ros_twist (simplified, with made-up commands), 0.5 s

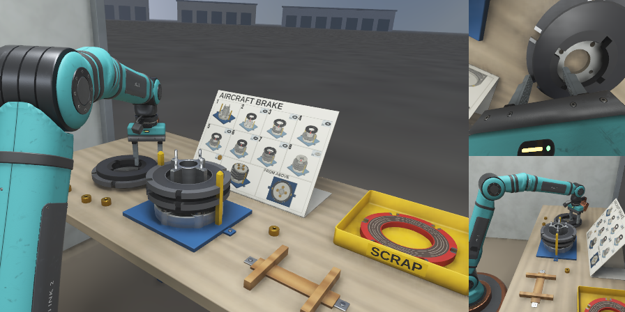R 843 140 54, 0 0 -100, -35 94 0, 61. Camera -147 -336 482, 92 18 -35, 21 -98 4

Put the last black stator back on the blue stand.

twist: {linear: {x: 0.000, y: 0.001, z: -0.011}, angular: {x: 0.00, y: 0.00, z: 0.00}}
gripper: {position: 0.061}
